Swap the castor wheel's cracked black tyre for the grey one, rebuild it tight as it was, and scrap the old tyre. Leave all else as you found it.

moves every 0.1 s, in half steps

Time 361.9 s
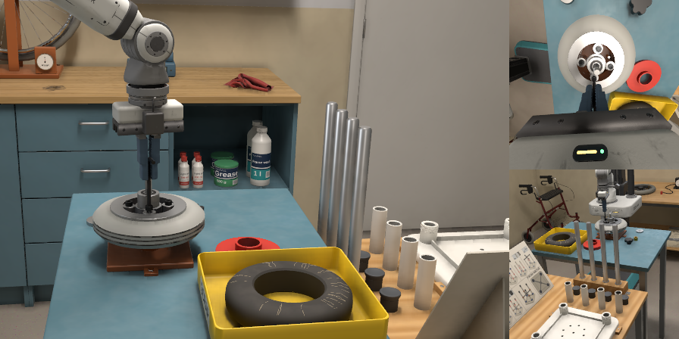C518 R459597528500600500596500529006e391494484

R500500500500618500500
R500500500500620500500
R500500500500620500500
R500498500500610500500
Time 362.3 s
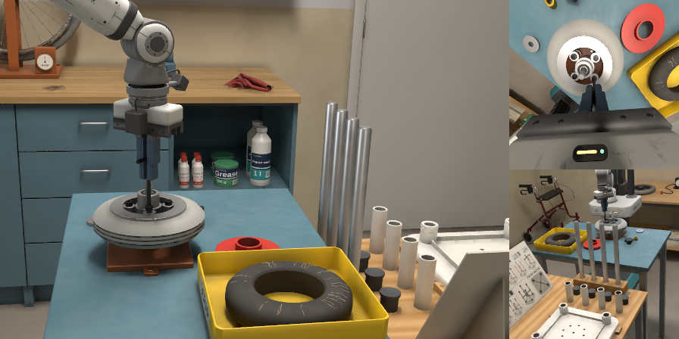C518 R459597528500600500585500448006e391494484

R500492500500572500500
R500486500500522500500
R500486500500456500500
R500494500500406500500
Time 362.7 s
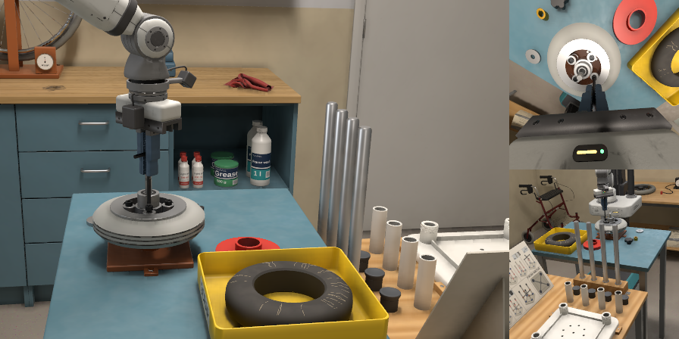C518 R459595528500600500585500448006e390493483

R500500500500382500500
R498500500502378500500
R498500500502378500500
R500500498500376500500
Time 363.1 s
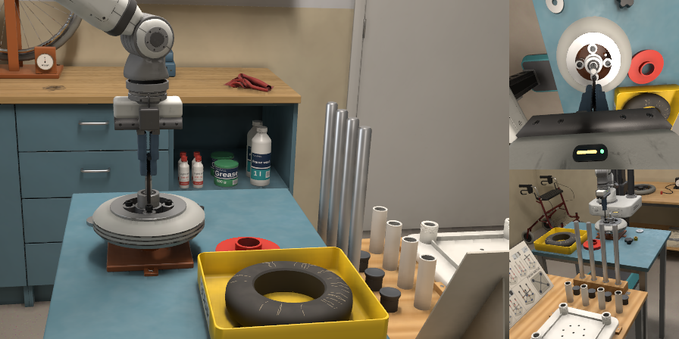C518 R459596528500600500595500531006e390493483

R500500500500376498500
R500498500500376500500
R498498500500378500500
R500500500500378500500
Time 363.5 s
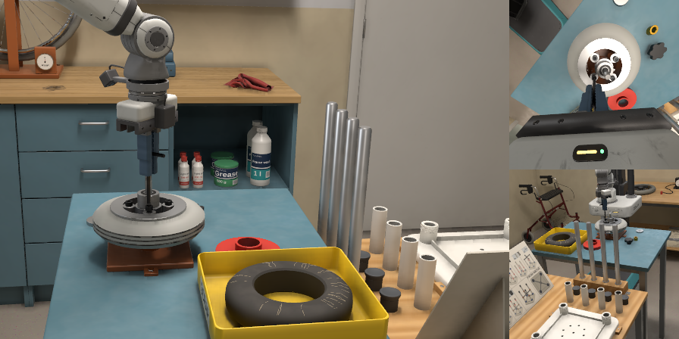C518 R459596528500600500537500593006e390493483

R500500500500376500500
R500500498500376498500
R500500498500376498500
R500500500500376500500
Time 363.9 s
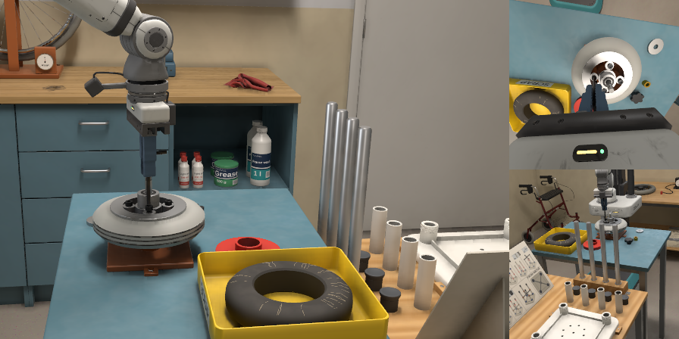C518 R459596528500600500461500592006e390493483

R500498500500376500500
R500500500500376500500
R500498498500376498500
R500500500500378498500
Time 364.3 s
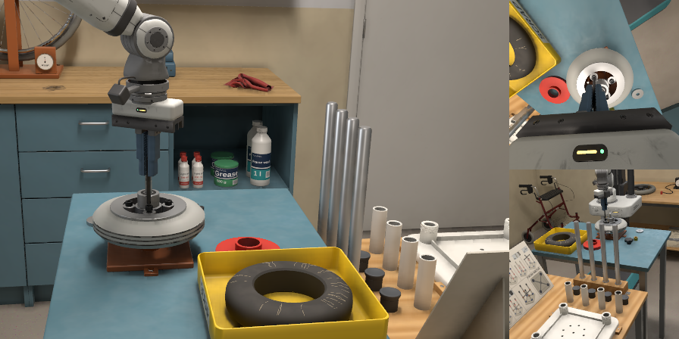C518 R459596528500600500402500518006e390493483

R500500500500378500500
R500500500500376500500
R500498500500376498500
R500500500500376498500
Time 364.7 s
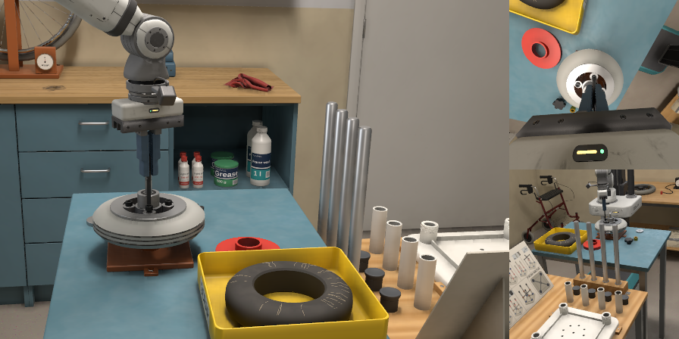C518 R459596528500600500423500436006e390493483

R500500500500376500500
R500500500500384500500
R500502500500426500500
R498504500500470500500
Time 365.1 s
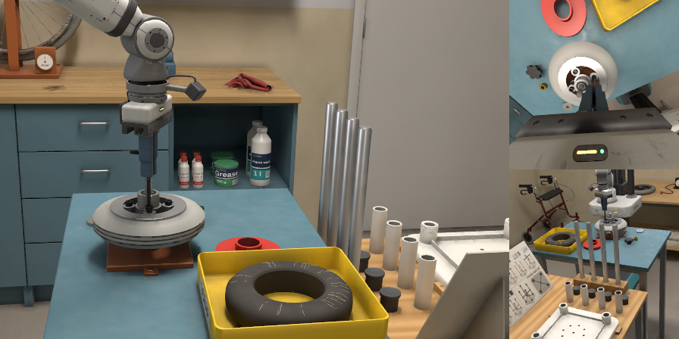C518 R459596528500600500478500402006e390493483

R500508500
R500508500
R500506500
hold
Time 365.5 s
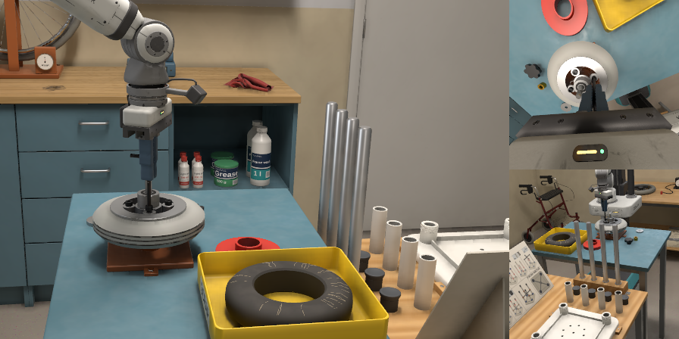C518 R459598528500600500479500402006e391494484

hold
hold
R500498500500548500500
R500500500500598500500
R500500500500622500500
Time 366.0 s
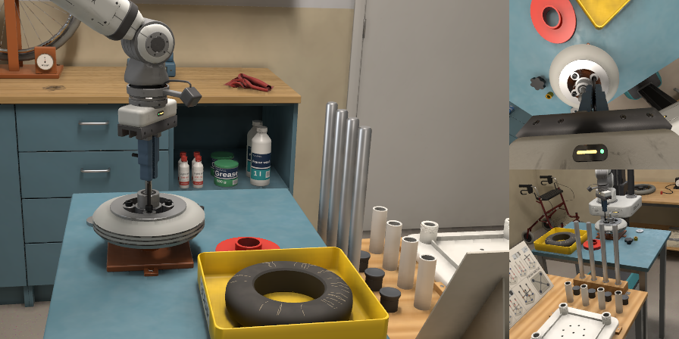C518 R459598528500600500449500414006e391494484

R498500500500622500500
R498500500500622500500
R498500500500624500500
R500500500500624502500
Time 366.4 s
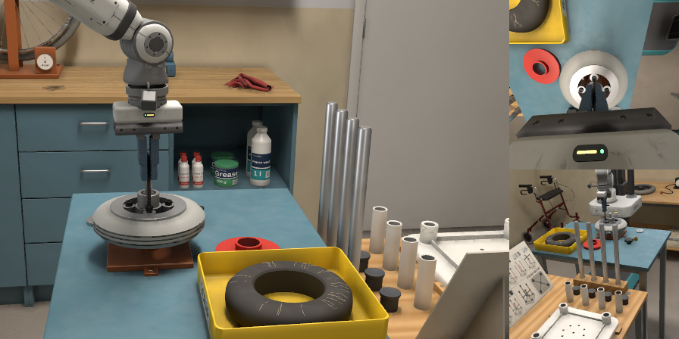C518 R459598528500600500401500484006e390494484

R500500500502624502500
R500500500502624502500
R498500500500624500500
R498500500500622500500
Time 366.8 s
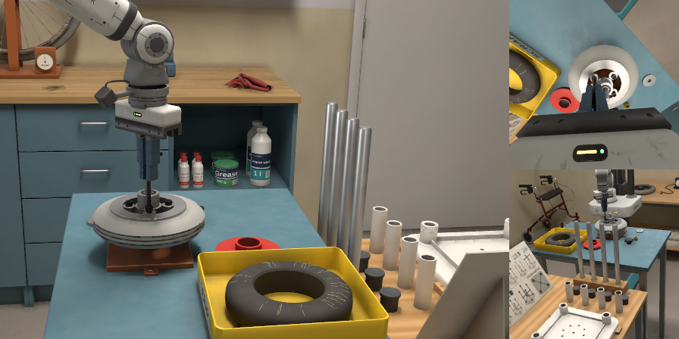C518 R459598528500600500425500566006e391494484

R500500500500622502500
R500500500502624502500
R500500500500624502500
R498500500500624500500
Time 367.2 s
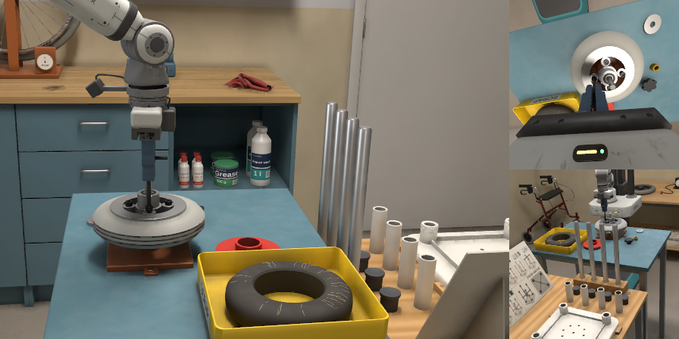C518 R459598528500600500503500600006e391494484

R500500500500624500500
R500500500500624500500
R500500500500624502500
R500500500500624500500
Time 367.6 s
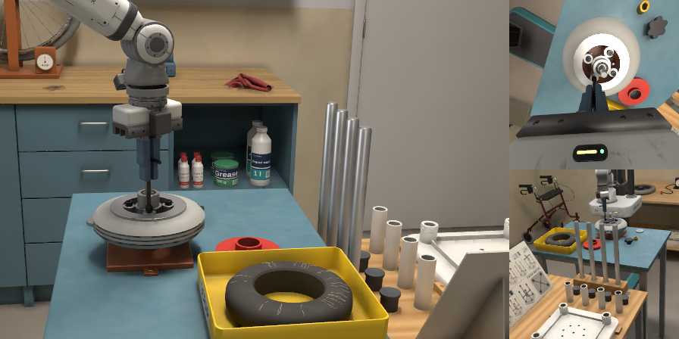C518 R459598528500600500579500562006e391494484

R500500500500624500500
R500500500500622500500
R500500500500622500500
R500500500500624500500
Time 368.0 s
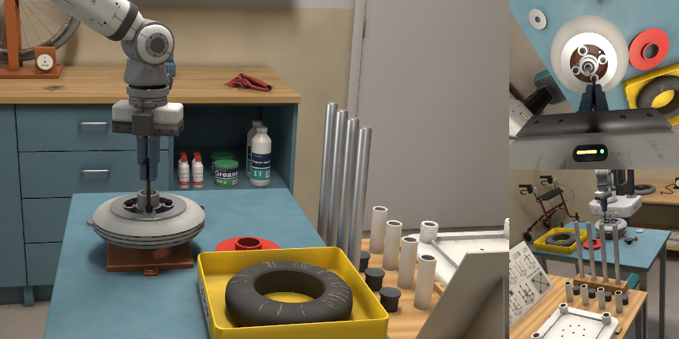C518 R459598528500600500598500479006e391494484

R500498500500616500500
R500492500500576500500
R500486500500522500500
R500486500500456500500
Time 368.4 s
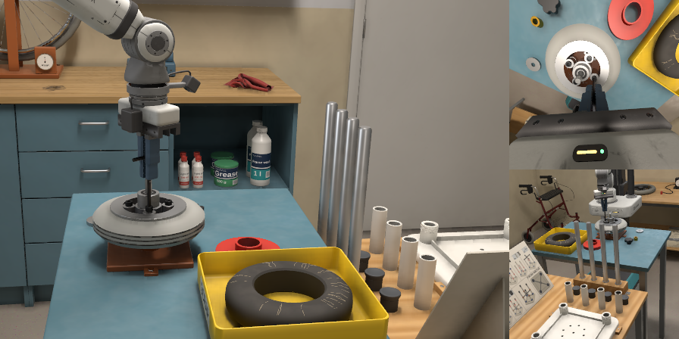C518 R459597528499600500573500432006e390494484

R500494500500406498500
R500500500500382500500
R498500500500378500500
R498498500500378500500
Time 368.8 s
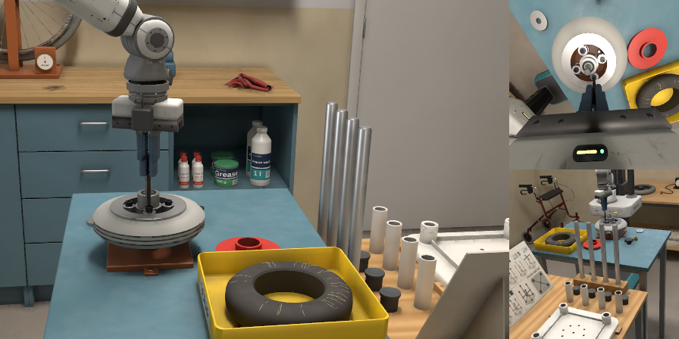C518 R459596528500600500600500500006e390493483

R498500500500378500500
R500500500500376500500
R500500500500376500500
R500498498500376500500
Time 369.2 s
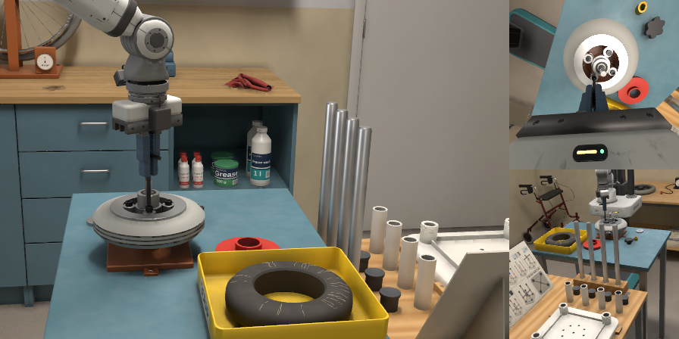C518 R459596528500600500564500577006e390493483

R500498498500378500500
R500500500500378500500
R500500500500376500500
R500500500500376500500
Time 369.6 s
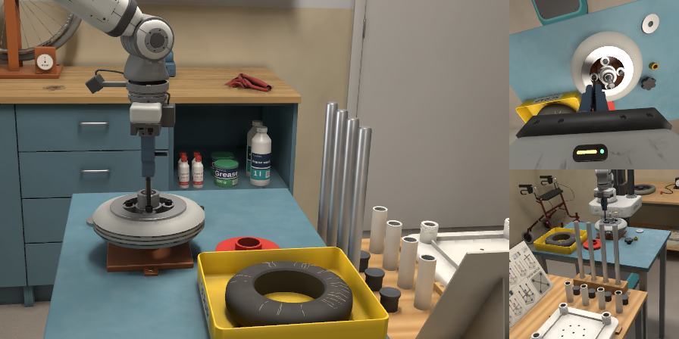C518 R459596528500600500482500598006e390493483

R500498500500376500500
R500500500500376498500
R500500500500376498500
R500500500500376500500
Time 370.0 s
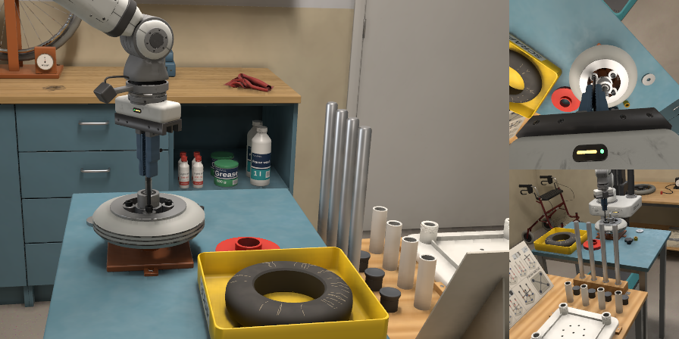C518 R459596528500600500413500549006e390493483

R500498500500376500500
R500500500500376500500
R500500498500378498500
R500500500500378498500
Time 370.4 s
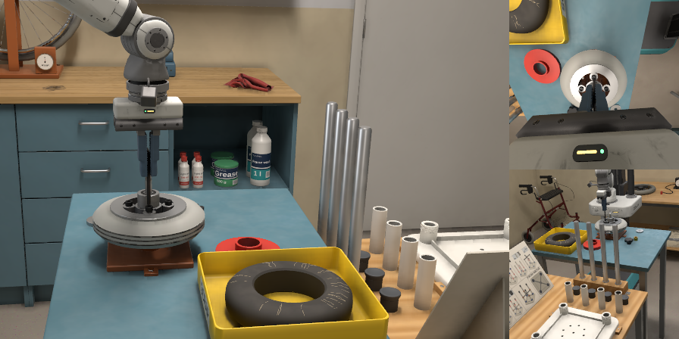C518 R459596528500600500407500464006e390493483

R500498500500376500500
R500498500500376500500
R500500500500384500500
R500502500500426500500
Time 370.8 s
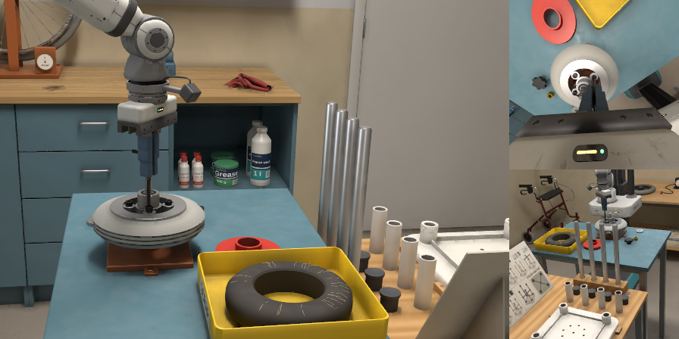C518 R459596528500600500466500406006e390493483

R500504500500470500500
R500508500
R498510500
hold
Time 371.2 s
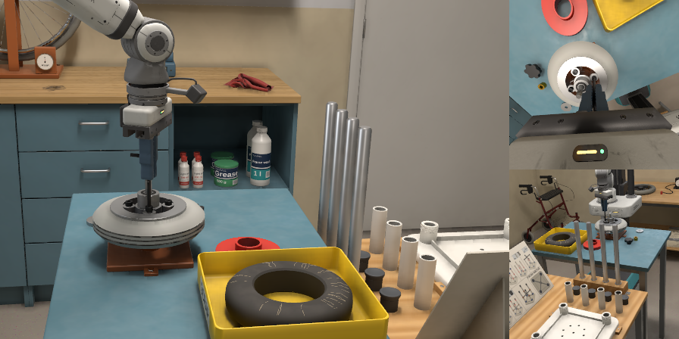C518 R459597528500600500479500402005e391494484

R500502500
hold
hold
R500500500500548500500
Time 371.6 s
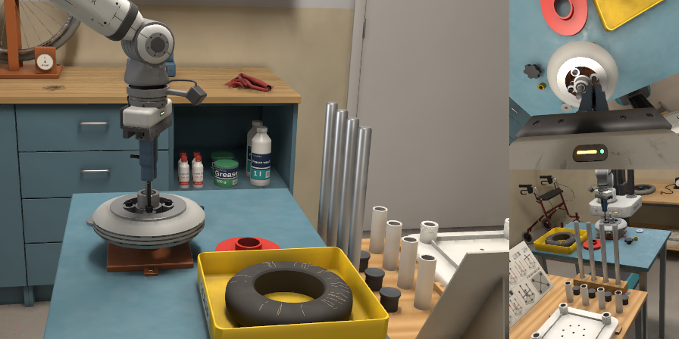C518 R459598528500600500479500402005e391494484

R498500500500596500500
R498500500500620500500
R498500500500622500500
R500500500500624502500
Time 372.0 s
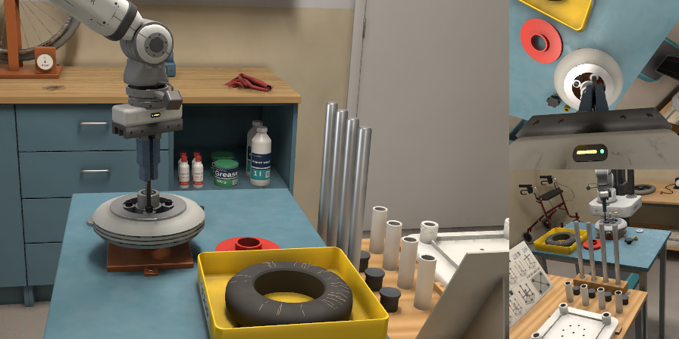C518 R459598528500600500418500443005e390494484

R500500500500624502500
R500500500500624502500
R498500500500624500500
R498500500500624500500
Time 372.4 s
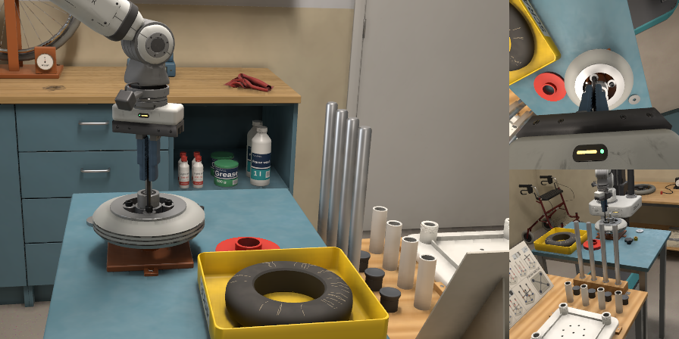C518 R459598528500600500404500528005e391494484

R498500500500624500500
R500500500502624502500
R500500500502624502500
R500500500500624502500
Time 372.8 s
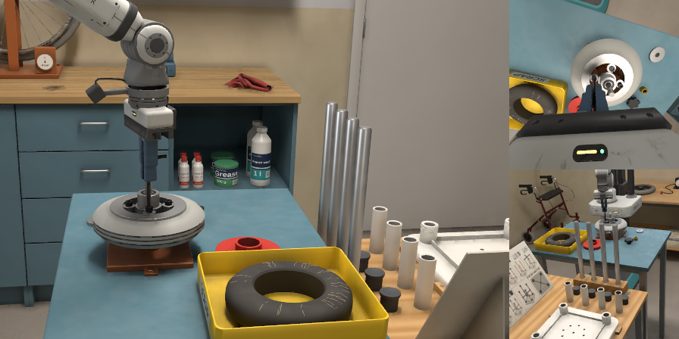C518 R459598528500600500460500592005e391494484

R498500500500622500500
R498500500500622500500
R500500500500624500500
R500500500500624502500
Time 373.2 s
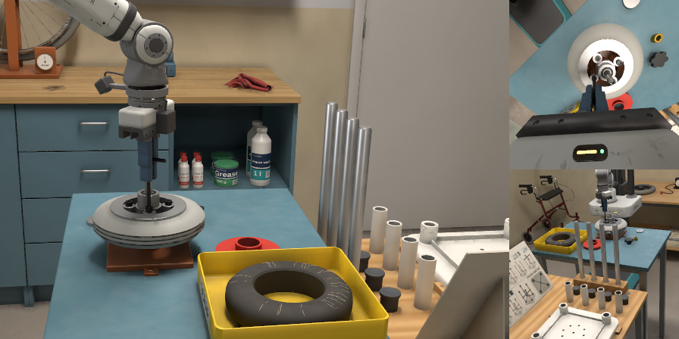C518 R459598528500600500545500589005e391494484

R500500500500624502500
R500500500500624500500
R500500500500624500500
R500500500500624500500
